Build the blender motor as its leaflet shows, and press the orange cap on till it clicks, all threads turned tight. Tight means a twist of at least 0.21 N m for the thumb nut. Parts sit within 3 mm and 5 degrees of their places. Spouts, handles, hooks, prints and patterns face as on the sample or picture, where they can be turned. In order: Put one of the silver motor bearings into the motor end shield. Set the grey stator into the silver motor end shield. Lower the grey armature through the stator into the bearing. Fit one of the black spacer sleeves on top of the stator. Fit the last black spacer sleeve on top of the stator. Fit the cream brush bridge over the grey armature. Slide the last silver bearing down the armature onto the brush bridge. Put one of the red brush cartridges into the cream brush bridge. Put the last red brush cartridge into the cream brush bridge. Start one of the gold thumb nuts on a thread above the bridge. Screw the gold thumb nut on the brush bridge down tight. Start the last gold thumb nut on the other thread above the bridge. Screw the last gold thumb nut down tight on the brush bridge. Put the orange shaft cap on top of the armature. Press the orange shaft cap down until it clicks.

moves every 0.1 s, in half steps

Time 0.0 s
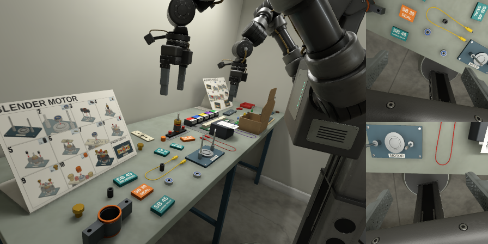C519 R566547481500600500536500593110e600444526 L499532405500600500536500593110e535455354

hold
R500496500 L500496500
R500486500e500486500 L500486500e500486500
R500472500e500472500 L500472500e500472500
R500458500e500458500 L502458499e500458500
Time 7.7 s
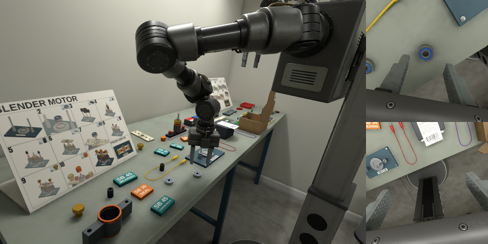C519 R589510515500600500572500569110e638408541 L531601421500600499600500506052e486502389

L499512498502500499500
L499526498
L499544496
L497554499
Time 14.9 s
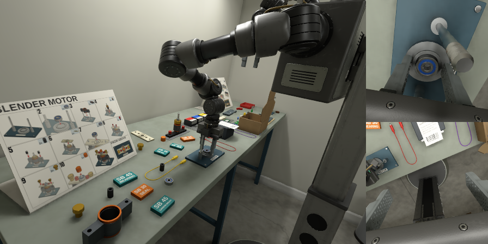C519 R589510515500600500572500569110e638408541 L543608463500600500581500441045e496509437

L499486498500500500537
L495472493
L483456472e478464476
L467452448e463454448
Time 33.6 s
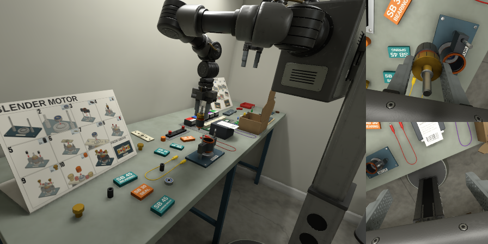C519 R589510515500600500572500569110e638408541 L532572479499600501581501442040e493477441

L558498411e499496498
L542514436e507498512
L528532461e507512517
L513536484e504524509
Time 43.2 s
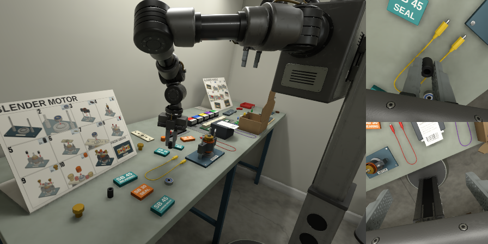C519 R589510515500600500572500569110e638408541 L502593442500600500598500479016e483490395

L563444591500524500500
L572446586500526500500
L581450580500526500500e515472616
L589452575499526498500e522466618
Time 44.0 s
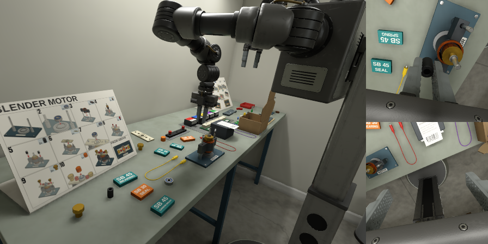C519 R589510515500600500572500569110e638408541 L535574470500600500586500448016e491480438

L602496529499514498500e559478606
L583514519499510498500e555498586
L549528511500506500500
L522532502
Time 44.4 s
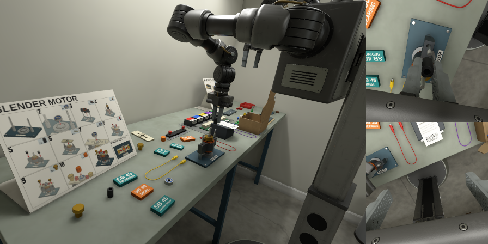C519 R589510515500600500572500569110e639408541 L551576475500600499581500442016e501479455

L502522499
hold
hold
L502500499
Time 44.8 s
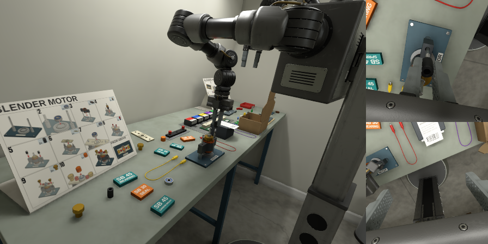C519 R589510515500600500572500569110e639408541 L551578475500600500581500442016e502482456

hold
L502504499
L500508500
L499512498
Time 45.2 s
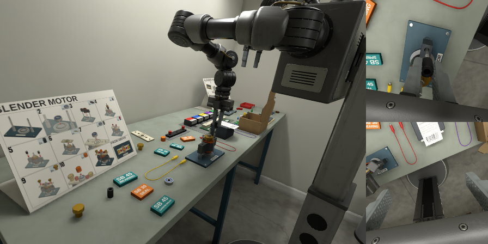C519 R589510515500600500572500569110e639408541 L552579475500600500581500442016e502482456

L499512498
L502512499
L503512501
L500508500
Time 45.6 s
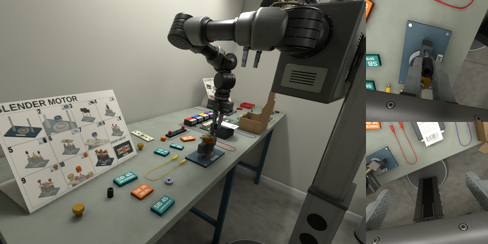C519 R589510515500600500572500569110e639408541 L552582475500600500581500442016e502485456

hold
hold
hold
L500500500499500498500
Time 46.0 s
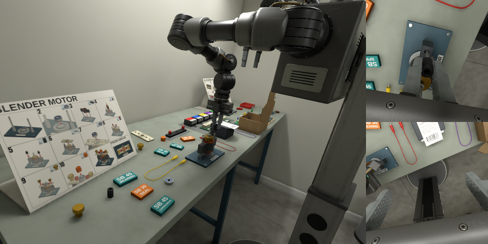C519 R589510515500600500572500569110e639408541 L552582475500600500581500442016e502485455

hold
hold
L502512499
L502524499
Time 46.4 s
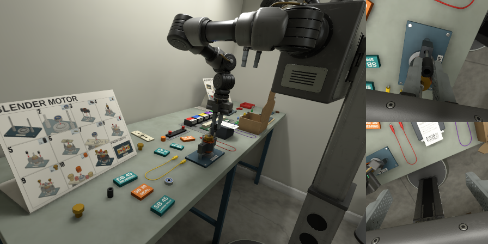C519 R589510515500600500572500569110e639408541 L552583475501600500581499442016e501486455

L502540499
L500546500
L500542500
L500530500
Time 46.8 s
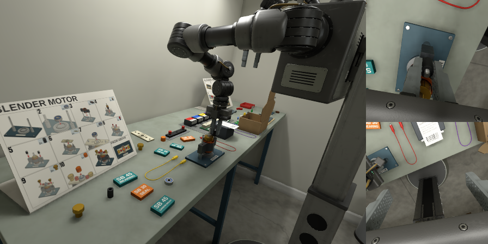C519 R589510515500600500572500569110e639408541 L552591475501600499581499442016e502493455

hold
hold
hold
hold
L500502500500500500515
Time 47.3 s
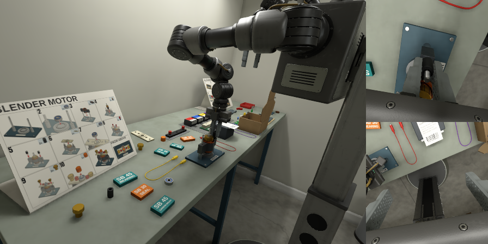C519 R589510515500600500572500569110e639408541 L552592475500600500581500442016e502494454

hold
hold
hold
hold
hold
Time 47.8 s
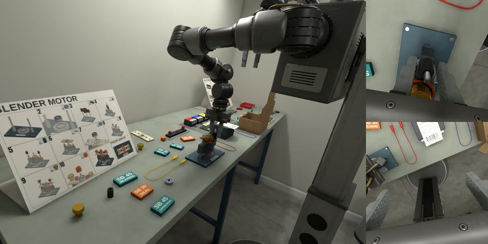C519 R589510515500600500572500569110e639408541 L552593475500600500581500442031e502494454

L502486499500500500507
L499470498
L499444498e498448505
L494426496e490432497
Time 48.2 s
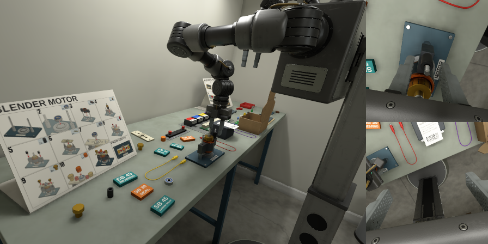C519 R589510515500600500572500569110e639408541 L552587474500600500581500442038e502490455

L479420478e478424476
L457430457
L436450435
L422470421
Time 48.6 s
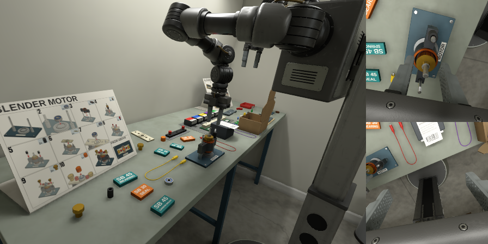C519 R589510515500600500572500569110e638408541 L545574468500600500581500442038e495477446

L414486411
L416498411
L416504412
L417506414e472500352
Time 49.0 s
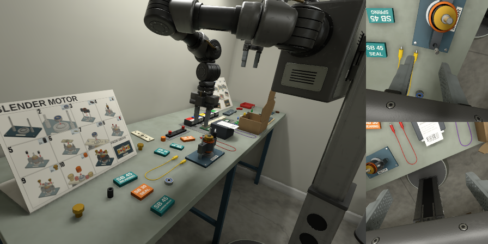C519 R589510515500600500572500569110e638408541 L530572453501600500581499442038e485476418

L417510414e483502348
L417514414e496506351
L416516411e506508351
L415518413
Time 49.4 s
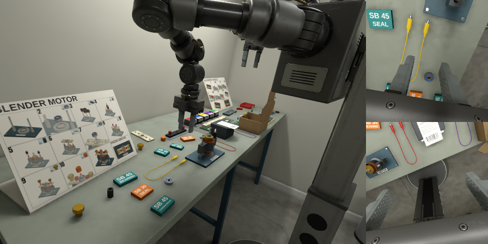C519 R589510515500600500572500569110e639408541 L512575434501600500581499442038e483477388

L417520414
L417520414
L417522414
L417522414
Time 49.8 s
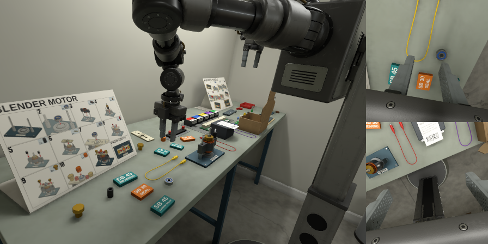C519 R589510515500600500572500569110e638408541 L498578419501600500581499442038e489480365

L417524414
L417526414
L418530416
L418532416
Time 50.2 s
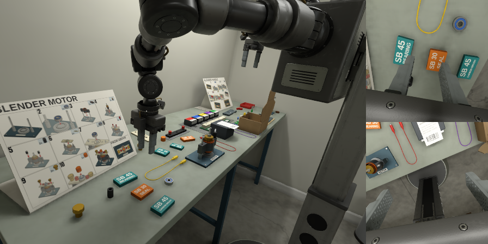C519 R589510515500600500572500569110e638408541 L480584400501600500581499442038e495482352

L419536418
L421542419
L430550426
L441554437
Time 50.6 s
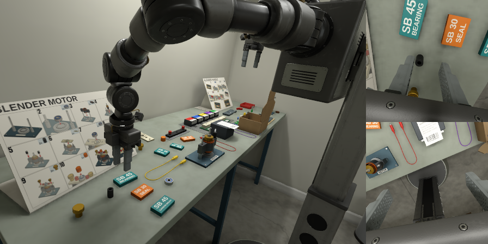C519 R589510515500600500572500569110e638408541 L466591387501600500581499442038e496484349

L461548460
L479536480
L493520494
L500508500
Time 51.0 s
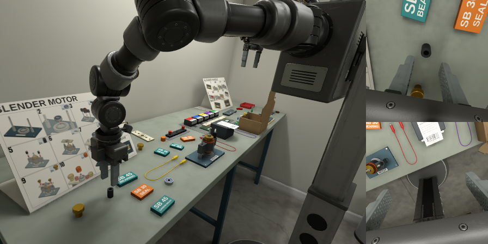C519 R589510515500600500572500569110e638408541 L459600379501600500581499442038e495487353

hold
hold
hold
L501512504
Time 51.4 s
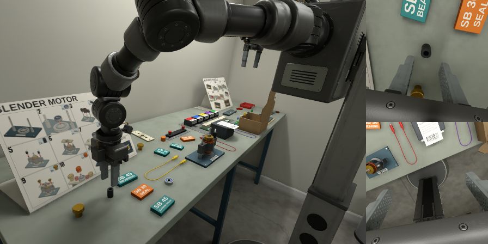C519 R589510515500600500572500569110e638408541 L459600379500600500581500442038e495487353

L501526508
L503544507
L500554506
L501550502
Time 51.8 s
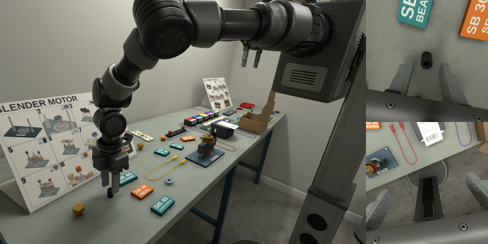C519 R589510515500600500572500569110e638408541 L459609381501600500581499442038e493491357

L501536502
L502518499
hold
L500500500
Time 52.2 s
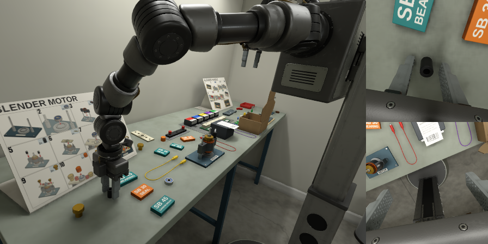C519 R589510515500600500572500569110e638408541 L459612380501600500581499442038e492494360

hold
hold
L500500500500500500462
hold
hold
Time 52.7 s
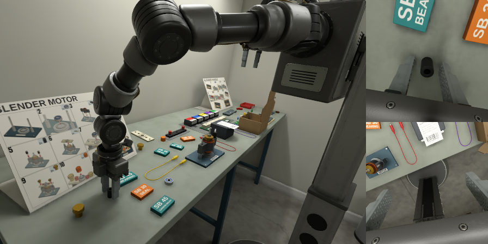C519 R589510515500600500572500569110e638408541 L459612381500600500581500442038e492494360

hold
hold
hold
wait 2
L501486502
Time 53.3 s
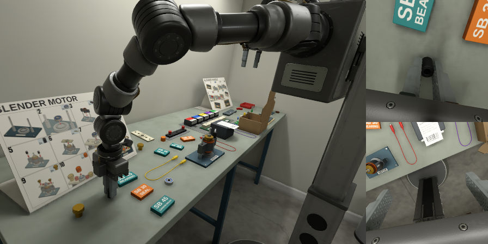C519 R589510515500600500572500569110e638408541 L459612381500600500581500442016e492494360

L504470505
L518448519
L539434534
L557432553
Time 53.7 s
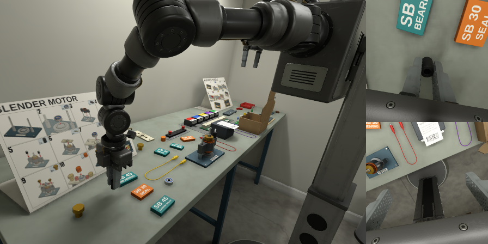C519 R589510515500600500572500569110e638408541 L461606383500600500581500442016e494489355

L570436565
L578444573
L583450575
L583454579
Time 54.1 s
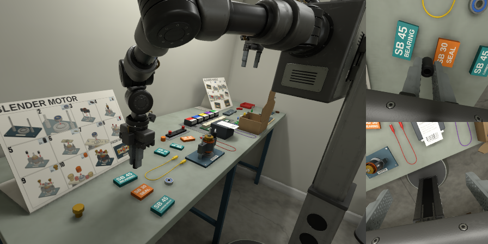C519 R589510515500600500572500569110e638408541 L475593395500600500581500442016e495486352

L584458579
L584460579500502500500e475490546
L587460580
L585462581
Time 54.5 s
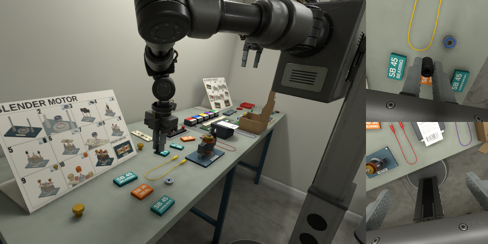C519 R589510515500600500572500569110e638408541 L493584412499600500581501441016e491484360

L585464581
L587466580
L587466580e470490621
L587470580e474484637
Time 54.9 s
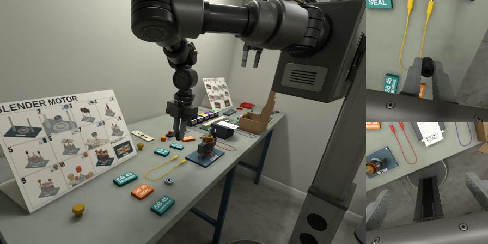C519 R589510515500600500572500569110e638408541 L510577427499600500581501441016e485483379

L588472582e482486647
Re503502501 L590478583e496478660
Re504502499 L588484582e509472666
L576504567e520490649
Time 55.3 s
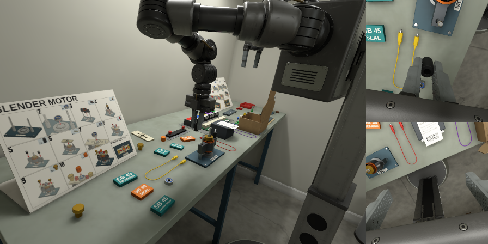C519 R589511515500600500572500569110e638408541 L527573443499600500581500441016e483479410

L560516556e520508612
Re499500503 L536530533
L513530512
L502522499
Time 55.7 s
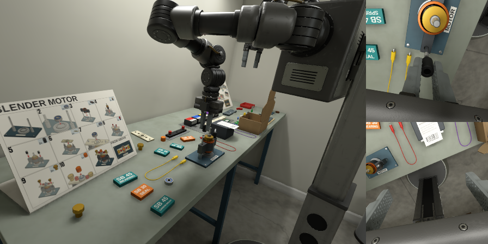C519 R589511515500600500572500569110e638408541 L535578451500600499581500441016e487483426

hold
hold
hold
L501500502
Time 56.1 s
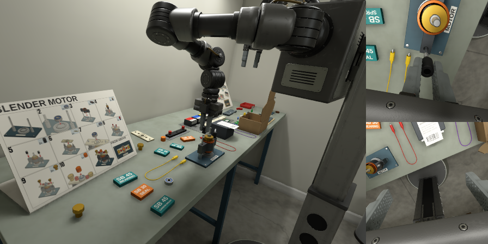C519 R589510515500600500572500569110e638408541 L535578451500600500581500441016e487484426

L498504501
L498510501
L497514499
L500512500
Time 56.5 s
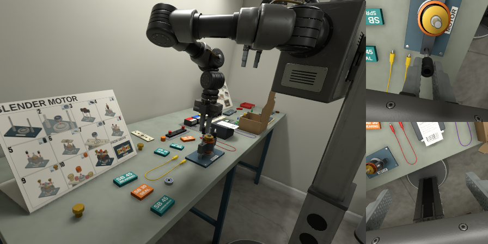C519 R589510515500600500572500569110e638408541 L535580451500600500581500441016e487485426

L500512500
L503510501
L500508500
hold
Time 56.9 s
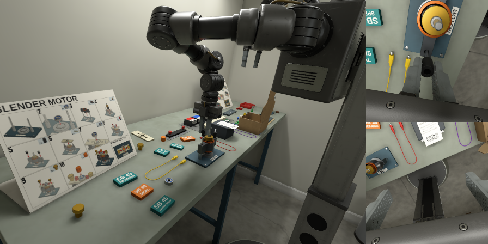C519 R589510515500600500572500569110e638408541 L535582451500600500581500441016e487487426

hold
hold
hold
L500510500
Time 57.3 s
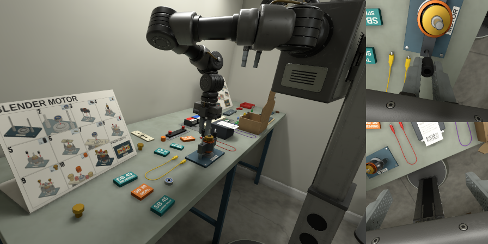C519 R589510515500600500572500569110e638408541 L535582451500600500581500441016e487487425

L500524500
L502540499
L502548499
L500542500502500499500
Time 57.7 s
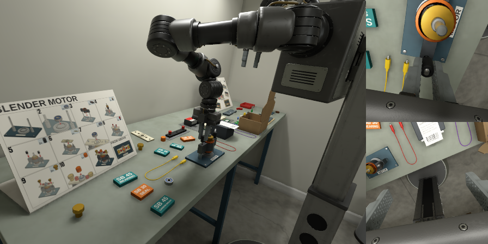C519 R589510515500600500572500569110e638408541 L535590451500600500581500441016e487493425

L500530500
L500514500
hold
hold
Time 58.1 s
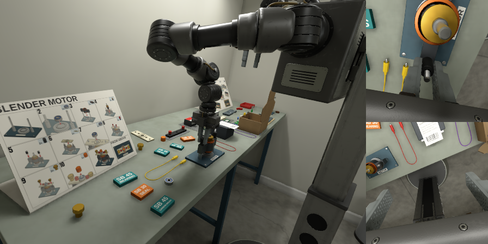C519 R589510515500600500572500569110e638408541 L535592451500600500581500441016e487496423

hold
L500502500500500500515
hold
hold
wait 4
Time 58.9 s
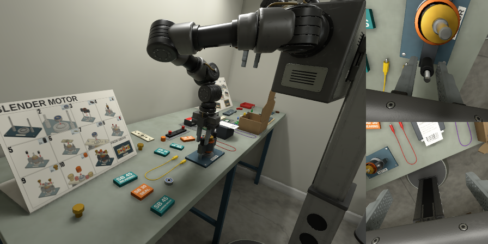C519 R589510515500600500572500569110e638408541 L535593451500600500581500441031e487496423

hold
hold
hold
L502486499500500500537
L500468500
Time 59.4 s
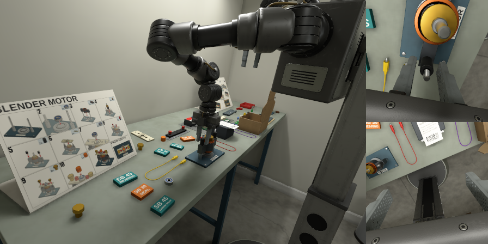C519 R589510515500600500572500569110e638408541 L535591451500600501581500441035e487496424

L499440503500498500500e495444510
L491418505500492500500
L471408520500478500500
L447410536499464498500
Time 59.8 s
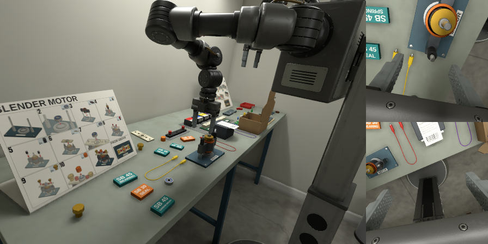C519 R589510515500600500572500569110e638408541 L531576453500600501586501449068e486483424

L423420549497450499500
L410436556497442499500
L404448561500438500500
L403456564500438500500e500464489
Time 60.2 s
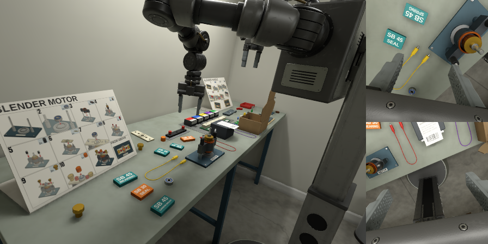C519 R589510515500600500572500569110e638408541 L514564464501600500599499485068e485471418

L404464563501446502500e504472505
L413476558501456502500e507482517
L435494543501472502500
L460508524500486500500
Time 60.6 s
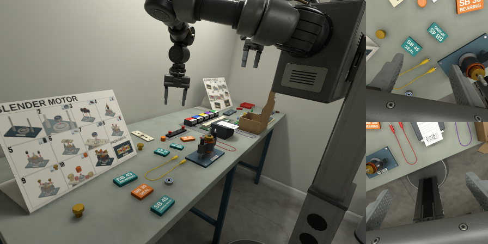C519 R589510515500600500572500569110e638408541 L499560474500600500599500512068e486467419

L482510509
L494506502
L500500500501500502500
hold
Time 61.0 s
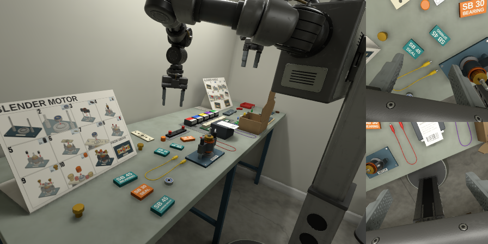C519 R589510515500600500572500569110e639408541 L498561475500600500599500513068e486468420

hold
R500504500 L502504499
R500512500e500512500 L500514500e500512500
R500526500e500528500 L500528500e500528500
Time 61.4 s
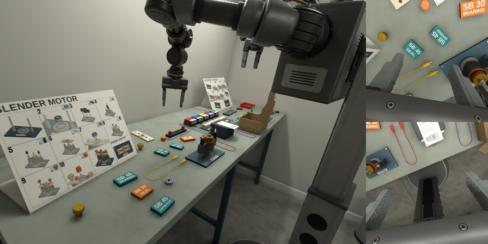C519 R589512515500600500572500569110e638409541 L498563475500600500599500513068e486469420

R500542500e500542500 L500542500e500542500
R500554500e496550501 L500552500e500550500
R500560500e493554503 L500560500e499556503
R500556500e495552504 L500556500e501554502
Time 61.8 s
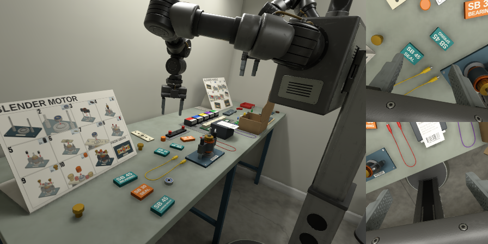C519 R589523515500600500572500569110e637418541 L498573475500600500599500513068e486478420

R500548500e498548501 L500548500e500548500
R502544499e502546499 L502544499e500546500
R502544499e502546499 L502542499e500546500
R502544499e502546499 L502544499e500546500
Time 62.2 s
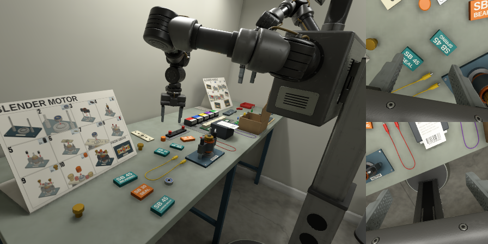C519 R589530515500600500572500569110e637427541 L498581475500600500599500513068e486488421

R500546500e500546500 L500546500e500546500
R498546501e500546500 L500546500e500546500
R500546500e500546500 L500546500e500546500
R500544500e502546499 L500544500e500546500
